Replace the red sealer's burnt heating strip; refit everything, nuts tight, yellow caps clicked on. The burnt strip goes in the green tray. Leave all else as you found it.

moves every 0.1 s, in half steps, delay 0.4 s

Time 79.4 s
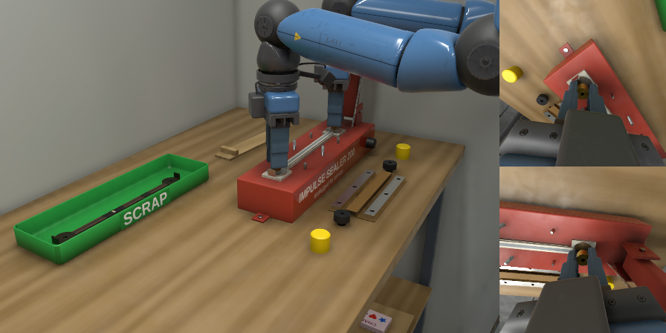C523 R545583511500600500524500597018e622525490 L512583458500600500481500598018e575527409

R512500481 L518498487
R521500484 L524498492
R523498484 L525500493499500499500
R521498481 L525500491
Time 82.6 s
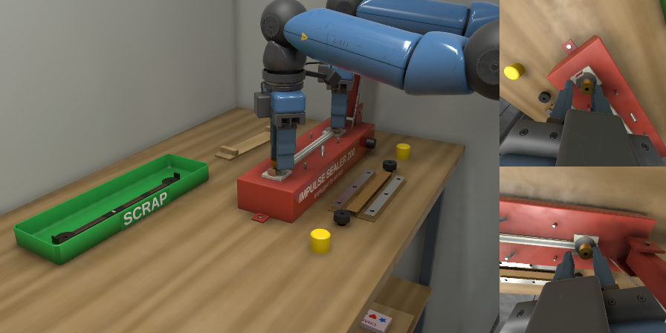C523 R548583509500600501525499597032e626527488 L515583457499600501481499598031e578529406

R474498475 L486500471
R471498492 L477502487
R471498508 L472502498
R472498515 L473502502
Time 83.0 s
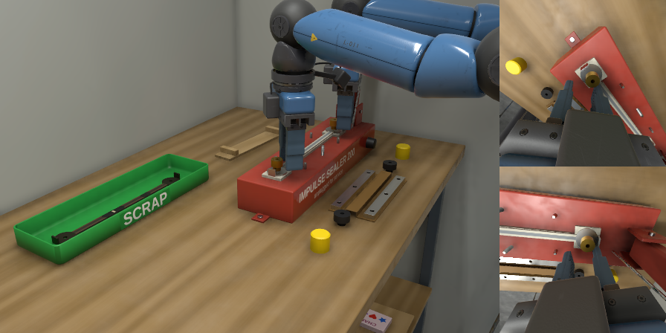C523 R550583505501600500525500597031e626527487 L519583454500600500482500598031e581530404

R478500512 L476500505
R481500512 L477500504
R479500513 L475500507
R482500519 L475500509
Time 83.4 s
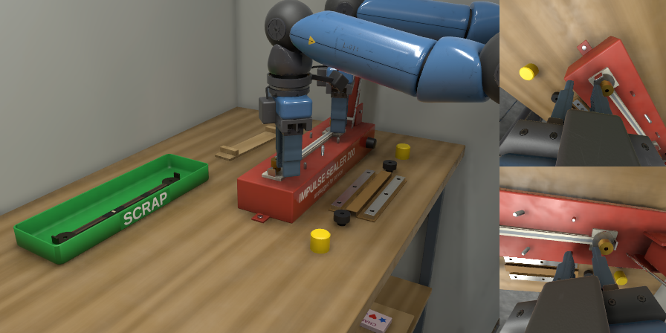C523 R544583502500600500524500597030e621525487 L515583450501600500481500598030e579529404

R485500525 L475500515
R494500530 L485500522
R507500534 L494500530
R518500531 L505500530
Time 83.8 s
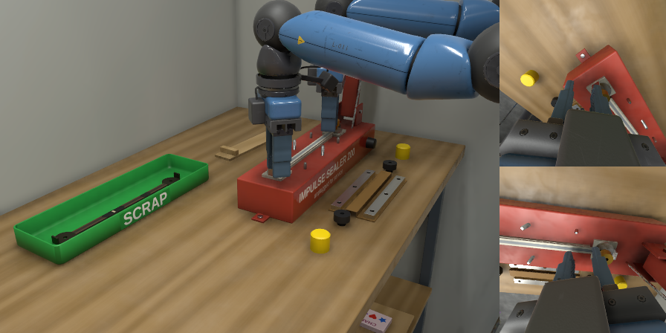C523 R540583503500600499524501597029e618523488 L511583449501600499481501598029e576528405

R526500519 L514498524
R531500505 L523498513
R534500493 L528498502
R529498486 L528498499
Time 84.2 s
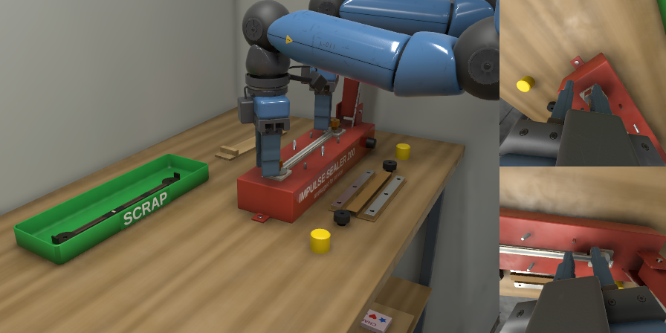C523 R538583509499600499524501597030e617523490 L507583453500600500480500598030e573527408

R522498491501500499469 L521498501500500500469
R510500501 L509500505
R500502511499502499500 L496502510500502497500
R499502507 L493502510
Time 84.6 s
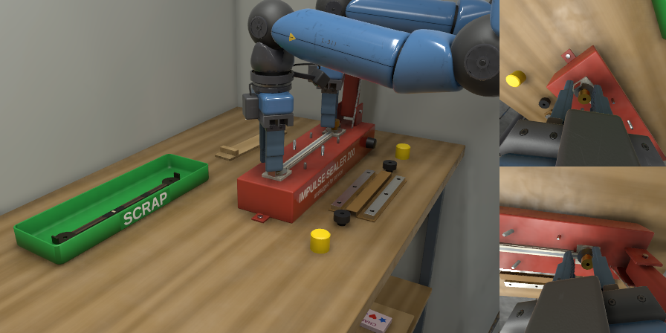C523 R544583510499600500524500597031e622525489 L512583457499600500481500598031e576528408

R496502502 L496500504500500500500
hold
hold
hold
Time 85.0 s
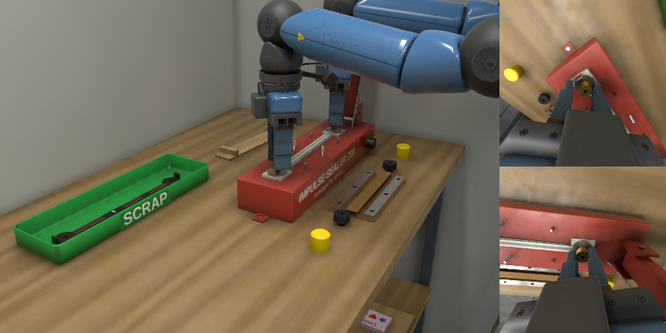C523 R546583511500600500525500597018e622525489 L512583458500600500482500598020e575527409

hold
R494502500500546503500 L499500499500546500500
R494502500501592501500 L497500500500594500500
R496502502500608500500 L497500500500610500500
R494502503501610501500 L497500500500610500500
R496502504501610501500 L497500500500610500500
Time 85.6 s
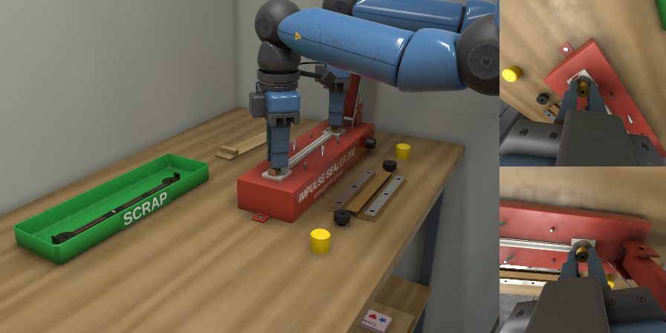C523 R546583511500600500529500596018e622525489 L512583458500600500486500599019e575527409

R496502504501610501500 L497500500500610500500
R499502504501612501500 L497500500500610500500
R499502504501612501500 L499500501500610500500
R500502506500610500500 L499500501500610500500
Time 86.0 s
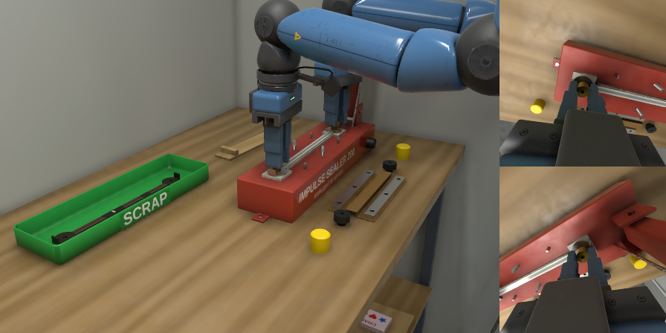C523 R545583511500600500594500535018e622525490 L512583458500600500571500570019e575527409

R502502504500610500500 L499500501500610500500
R502502504500612500500 L499500501501610501500
R503502503501612499500 L499500501501610501500
R503502503501610499500 L500500503500612500500
